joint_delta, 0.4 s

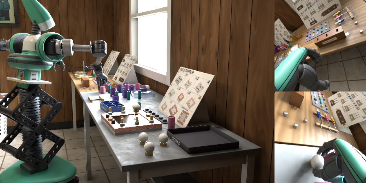R joints 99 45 -115 104 52 -38 52, 534 -99 798, 0 0 -100, 87 48 0, 36, tips 15 20 125, 24 72 125, 6 71 125, -10 40 66, -22 39 60. L joints 98 99 -95 126 74 -50 22, 443 358 914, 0 0 -100, -98 18 -1, 60, tips 15 -9 124, 24 -85 125, 6 -84 125, -10 -40 66, -22 -39 60. Torso joints 224. Base. Camera -997 -1953 1222, 71 67 -19, 69 -73 -1

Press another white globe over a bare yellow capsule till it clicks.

R500500500501500500500482t502518496i499491498m500492498r500500498l501500498 L500500500500500500500499t500500500i500500500m500500500r500500500l500500500
